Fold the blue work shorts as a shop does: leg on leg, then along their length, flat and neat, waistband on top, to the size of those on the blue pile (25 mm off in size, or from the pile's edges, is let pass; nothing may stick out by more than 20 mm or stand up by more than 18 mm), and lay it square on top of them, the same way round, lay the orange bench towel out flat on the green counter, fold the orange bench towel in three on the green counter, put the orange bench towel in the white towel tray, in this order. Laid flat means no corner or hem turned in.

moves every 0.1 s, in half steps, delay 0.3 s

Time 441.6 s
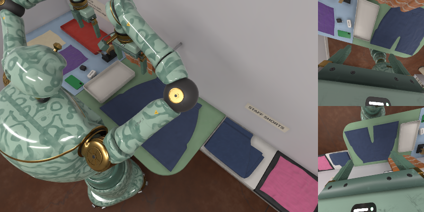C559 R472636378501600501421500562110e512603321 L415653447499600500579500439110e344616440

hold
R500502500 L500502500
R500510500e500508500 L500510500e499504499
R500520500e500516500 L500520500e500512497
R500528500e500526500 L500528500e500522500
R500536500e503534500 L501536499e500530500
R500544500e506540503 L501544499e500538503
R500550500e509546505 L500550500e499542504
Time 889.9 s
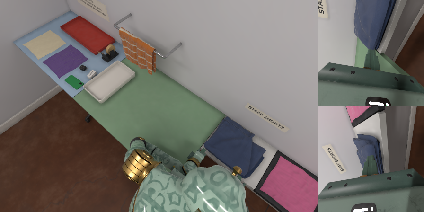C559 R604766299558550564467586462000e627738216 L563767333558550565467587463000e469748335

Le517484529
L503498500e531470547
Le538462553
Le541458553
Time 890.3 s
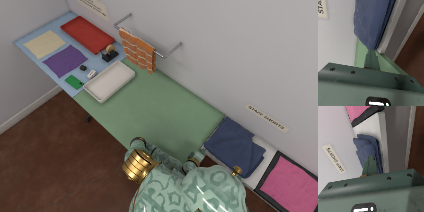C559 R604766299557551564467586462000e627738216 L563767333558550565467587462000e470746338

L500498500499500499500e543456547
L501498499e546456545
Le550454540
R500494500 L501494499499500501500e543458531
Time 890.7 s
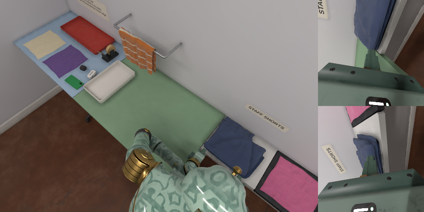C559 R604766299557551564467586462000e627738216 L563767333558550565467587463000e479738349

R501484501497500503500 L500484500496500504500e522472517
R501472501495500506500 L500472503493500507500e505484510
R503458503490500508500 L500460506489500509500e499486510
R505448507488500510500 L502448507488500510500e499484513
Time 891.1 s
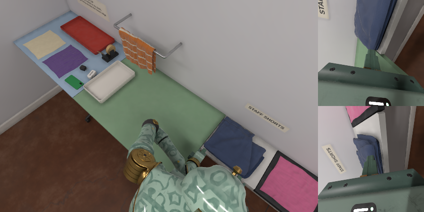C559 R604765299557551564467586461000e627738216 L563766333558550564467586462000e487729356

R506444508485500513500 L503444511485500513500e502480513
R508444510482500516500 L503444514482500516500e508472518
R510450512480500517500 L505450518480500517500e513458525
R513454515480500517500 L505454521480500517500e514452526
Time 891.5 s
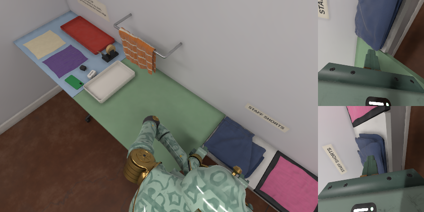C559 R606756300553560560461580455000e627738219 L563756335553560560461580455000e487725359

R516458515480500517500e483506555 L507456522481500518500
R518460516481500518500e514474556 L505460524481500518500
R519462517481500518500e549436553 L508464527478500518500
R522468517480500517500e564416542 L510470528480500517500
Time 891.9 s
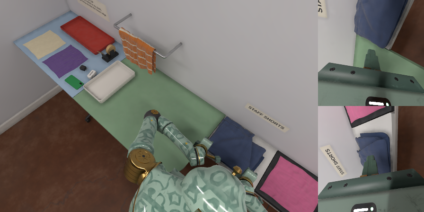C559 R608745303544575549450566444000e623741229 L564746339545574550451567444000e490715364

R522476515481500515500e555422529 L508474527482500516500
R519482512485500513500e536440517 L505482524485500513500
R513488509489498512500e522460509 L505488518489500509500
R507492507493500507500 L503492511493500505500
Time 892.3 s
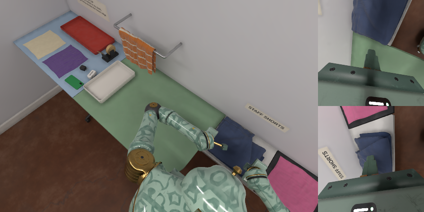C559 R613738307534586538443551435000e634726238 L567738345534586538443551435000e491706368

R503496503497500503500
R500498500
hold
hold
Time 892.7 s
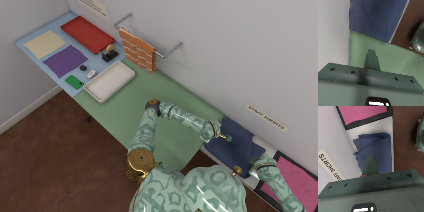C559 R616735309528591531440542432000e638720240 L568736349528591531440542432000e491704368

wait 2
L499500501
hold
L500500500
hold
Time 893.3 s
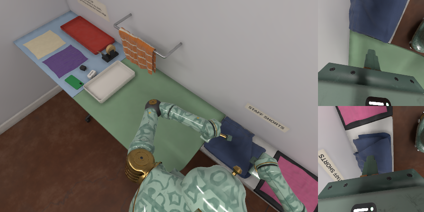C559 R616735309528591531440542432000e638720240 L568736349528591531440542432000e491704368

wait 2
B500502500
B500505500
B500510500
L497500500 B500515500
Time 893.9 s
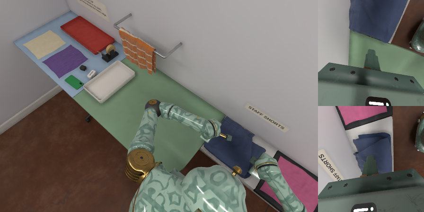C559 R616735309528591531440542432000e637720240 L568736349528591531440542432000e491704368

B499520500
B499524500
B499528500
B499532500
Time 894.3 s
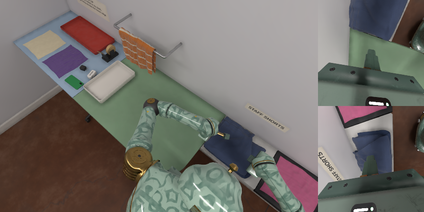C559 R612735313528591531440542432000e632720244 L564736352528591531440542432000e486704372

B499536499
B500540499
B499544500
B499547500
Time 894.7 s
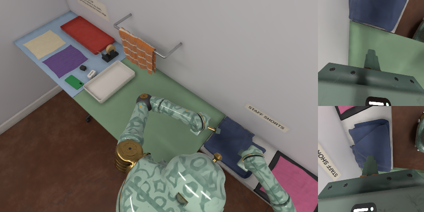C559 R602735320528591531440542432000e621720252 L553736360528591531440542432000e475704380

B499549500
B499552500
B499555500
B499558499
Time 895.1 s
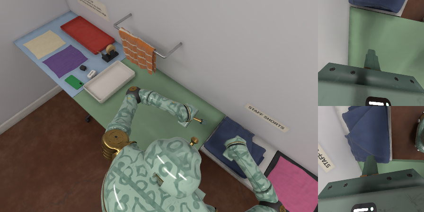C559 R586735332528591531440542432000e606720265 L538736372528591531440542432000e459704393

B498559499
B498561500
B499562500
B499563500
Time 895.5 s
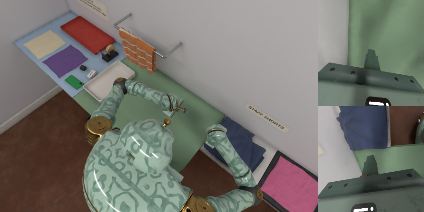C559 R567735347528591531440542432000e586720280 L519736387528591531440542432000e440704408

B498564500
B498564500
B499563499
B499563499
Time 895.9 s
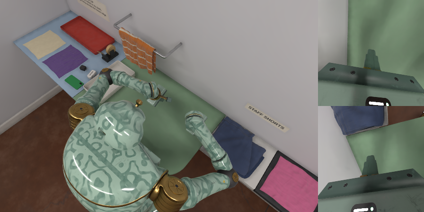C559 R545736364528591531440542432000e564720297 L497736404528591531440542432000e418704425

B499562500
B498561500
B498560500
B499558499
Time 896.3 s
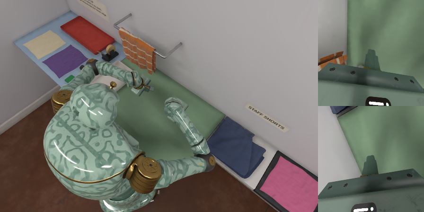C559 R524736381528591531440542432000e542720314 L475736421528591531440542432000e396704443

B499556500
B499554500
B499551500
B499548499
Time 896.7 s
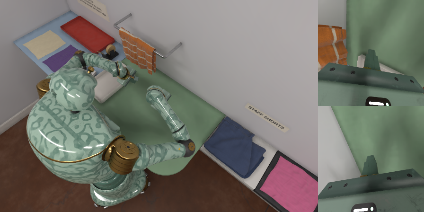C559 R503735397528591531440542432000e522720329 L455736437529591531440542432000e376704458

B499545500
B499541500
B499537500
B499534500
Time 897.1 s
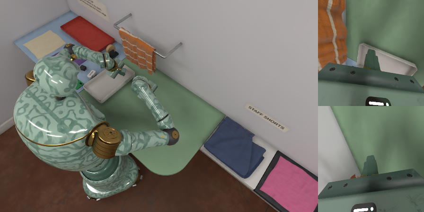C559 R486735411528591531440542432000e505720343 L438736451529591531440542432000e359704472

B499530500
B499525500
B500521500
B500517499
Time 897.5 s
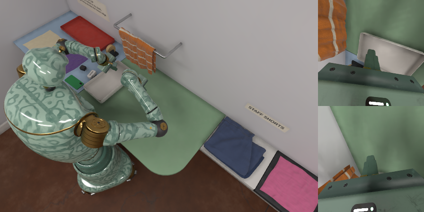C559 R473735421528591531440542432000e493720352 L425736461529591531440542432000e347704481

B500512499
B500507500
hold
hold
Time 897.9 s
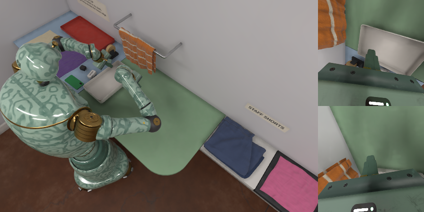C559 R466735426528591531439542432000e487720356 L418736466529591531440542432000e341704486

hold
hold
hold
R504498498503496497532 L497498503504504498532
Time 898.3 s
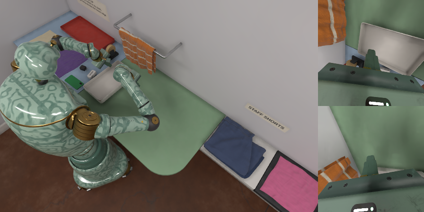C559 R466735427528591531439542432000e487720357 L418736467529591531440542432000e341704486

R510498498504492493500e499506489 L496496507507508498500
R513498498505488488500e502506483 L495496512511512497500
R517496496508484485500e499512475 L494496516515516495500
R521496498509480484500e494524468 L491494522520520493500
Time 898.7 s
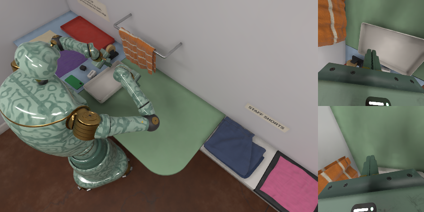C559 R466735427529590533442544432029e487721356 L417736467530590532439544434031e340705486

R524496497510478480500e487534464 L491492524521522492500
R524496497510476480500 L491494524524522492500
R524496497510476480500 L491494524524522492500
R524496497512476478500 L493494523524524492500
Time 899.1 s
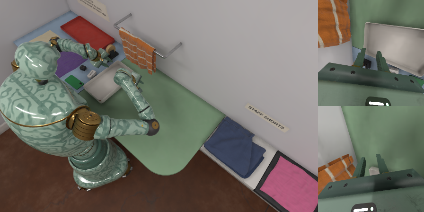C559 R470735426534584542456553428032e485726349 L416735471538584538433554449032e333709486

R524496497512476478500 L493496523522524493500
R523496499512476478500 L493496523521524492500
R521496500512476478500 L494496522521524492500
R520496499510476480500 L495496520524524492500
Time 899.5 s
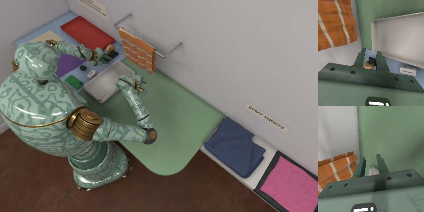C559 R476734426537575555479565427032e483731338 L415734477551574544430565471032e322712484

R518498501512476481500 L495496520524522492500
R517498502512476481500 L495496520521522492500
R517498502512476478500 L498496520521524492500
R516498504512476478500 L499498518521524492500
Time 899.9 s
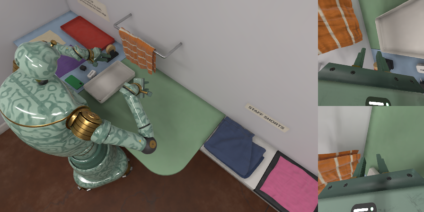C559 R481733426538564567503572430032e483729326 L414733482563563545431572495032e310712482

R514496505513476480500 L498498517522524493500
R512496505512476481500 L499498518524524492500
R510498507510476480500 L501498517522524490500
R509500508512476481500 L504500517521524492500
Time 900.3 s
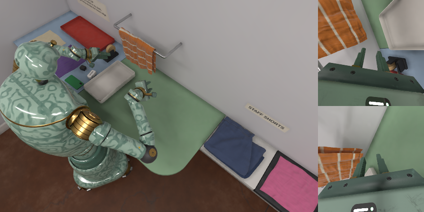C559 R484733426534553577524575438032e484726317 L413733486573553543436575516032e302710481

R508498510512476481500 L505500515521524492500
R509498508512478481500 L506498514521522492500
R509498508513478480500 L503498514521522492500
R506498508513476480500 L503500514521524492500
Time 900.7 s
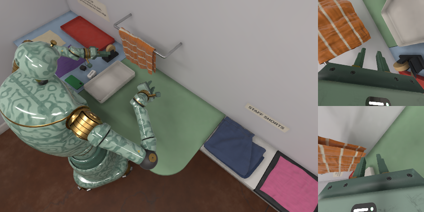C559 R487733428526540588548573452032e485720308 L414733490584540535447573543032e294706478

R505500510510476480500 L503500514522524490500
R508500510510476480500 L505500515522524490500
R508498510512476481500 L505502515521524492500
R508498510512476481500 L506502514521524492500
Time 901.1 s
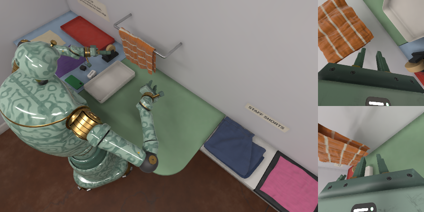C559 R489733430515529594567568469032e486716305 L415733493592529525461568562032e291705477

R508498510512476481500 L505500513521524492500
R509498508510478480500 L505502513521522492500
R509500508510478480500 L506502514522522490500
R507500507512476481500 L506504514524524492500
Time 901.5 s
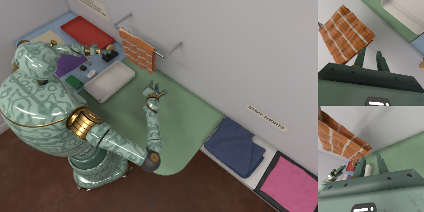C559 R491733432501520598580558487032e489710307 L416734497597520512478558579032e292706477

R509500508513476480500 L505504513522524493500
R506500508512476478500 L506504511521524492500
R505500510510476480500 L505504513521522492500
R506500508510476480500 L506504514521522492500
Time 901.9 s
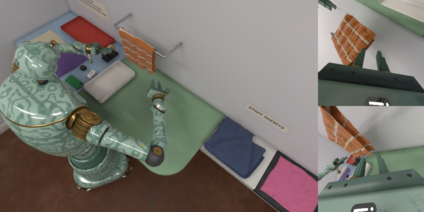C559 R493733434486513598589545507032e493704312 L417735500599513497497544590032e296709478

R506500508510478480500 L508504512521522492500
R506500508510480483500 L508504510520522493500
R505500507508482485500 L505504507517518494500
R503500506505486488500 L503504506513514495500
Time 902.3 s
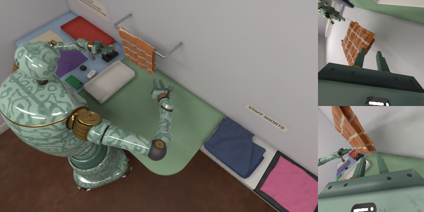C559 R494734436470508595592529527032e495704318 L418736502598508482515529594032e303712480

R502498504505490491500 L502502504508510497500
L501500501
hold
R499500499
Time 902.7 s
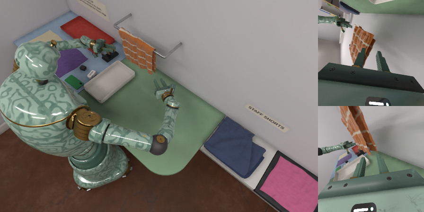C559 R495734438459507591590518539032e496705323 L420737504595507470528517594032e309713481

hold
R500500500500500500504 L500500500501500501504
R496500504500498497500 L504500498504502501500
R492500509497496494500 L511502497506502503500
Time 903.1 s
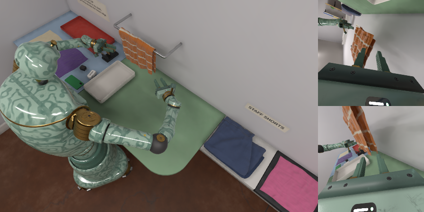C559 R495734438458507591590516540032e496705323 L420737504595507469530516594032e309713481

R489502515495496490500 L520506493509504505500
R488502519495494487500 L525508490513506509500
R483504522495492485500 L532508489515508511500
R480504525495490482500 L536510487516510512500
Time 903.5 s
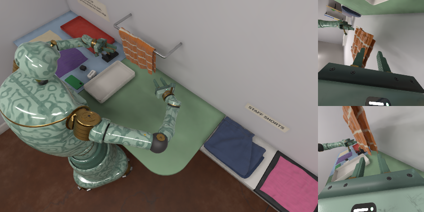C559 R494735439457509590590514542036e496704325 L422738504594510468531514594036e312713482

R481504526494490483500 L535508488516510509500
R484502523494492486500 L528506490515508508500
R488502516497494489500 L521506492510506507500
R492500509498496493500 L514504494507504507500
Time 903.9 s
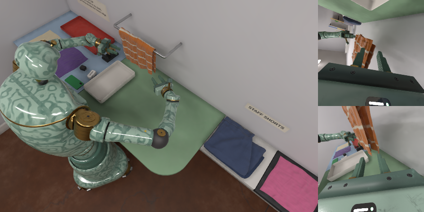C559 R490736445453518586588505547036e497702332 L429740501591521463536505593036e319711485

R494500503 L507502495
R497500500499500499500 L501498499
hold
hold
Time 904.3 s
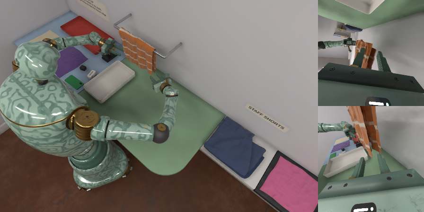C559 R488736448451524584586500551036e498701335 L433741500588528461540500592036e323709485

R497500503 L503500497
R493500505 L505502494
R490502508e500496508 L508506491
R486504509 L511506488
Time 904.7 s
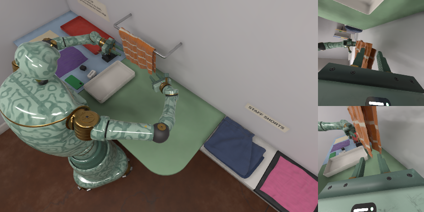C559 R488736448451524584586500551036e498701335 L433741500588528461540500592036e323709486

R484506515 L515506487
R482506516 L518506484
R481504515 L518504484
R481502515 L518502484
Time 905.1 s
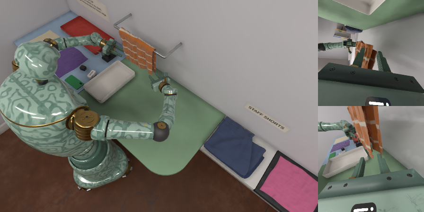C559 R486737450451524584586500551036e497701337 L435743498588528461540500592036e325710485

R484502512 L516502485
R486502512 L515502487
R489502509 L511502491
R492500506 L507500493
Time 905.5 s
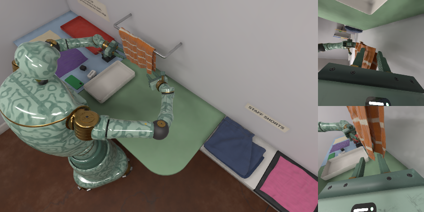C559 R482738454451524584586500551036e497702340 L439744494588528461540500592036e327711485

hold
L501498499
hold
hold
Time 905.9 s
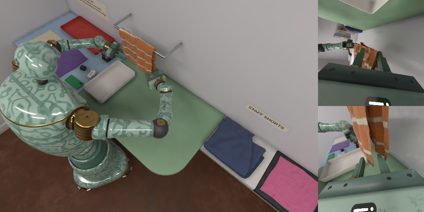C559 R480739456451524584586500551036e497703341 L442744492588528461540500592036e328712485

hold
hold
hold
hold
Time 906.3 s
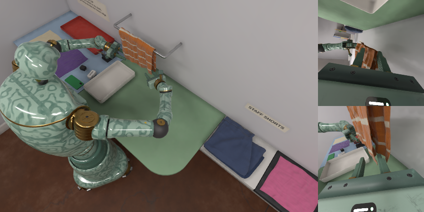C559 R480739456451524584586500551036e497703341 L442744493588528461540500592036e328712485

hold
hold
hold
hold
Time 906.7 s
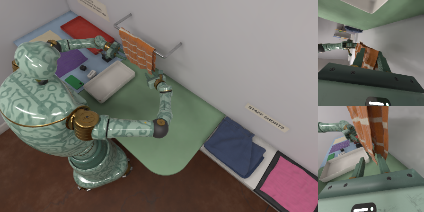C559 R480739456451524584586500551036e497703341 L442744493588528461540500592036e328712485

hold
hold
hold
hold
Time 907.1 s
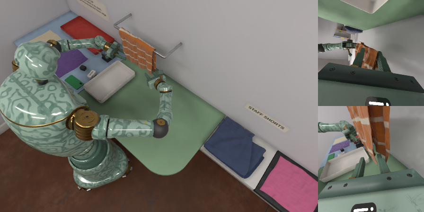C559 R480739456451524584586500551036e497703341 L442744493588528461540500592036e328712485

hold
hold
R499500499500500500464 L499498499500500500464
hold
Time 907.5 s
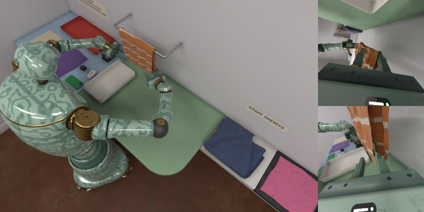C559 R480739456451524584586500551036e497703341 L442744493588528461540500592036e328712485

hold
hold
hold
hold
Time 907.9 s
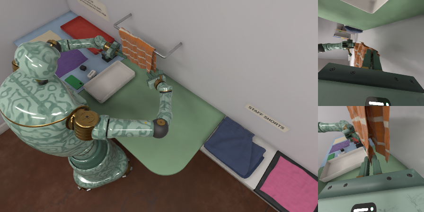C559 R480739456451524584586500551002e497703341 L442744493588528461540500592002e328712485

hold
hold
hold
hold
